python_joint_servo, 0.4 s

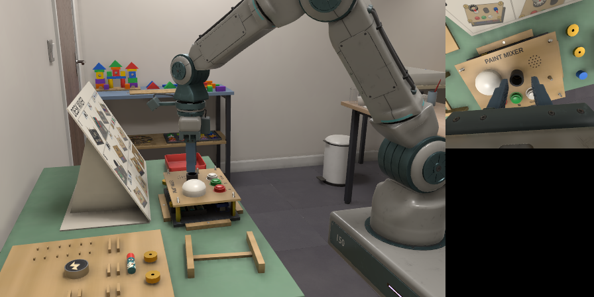R joints -1 28 -44 103 23 57 -38, 472 -260 104, 1 0 -100, -24 -97 0, 40. Torso joints 435. Base. Camera 640 666 423, -25 -93 -29, -97 26 0
arm.servo_j([-0.020, 0.496, -0.765, 1.804, 0.407, 1.000, -0.666])
arm.gripper.move(0.040)
torso.move(0.435)
base.move(0.000, 0.000, 0.000)

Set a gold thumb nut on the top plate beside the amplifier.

arm.servo_j([0.131, 0.640, -0.834, 1.632, 0.523, 1.097, -0.454])
arm.gripper.move(0.037)
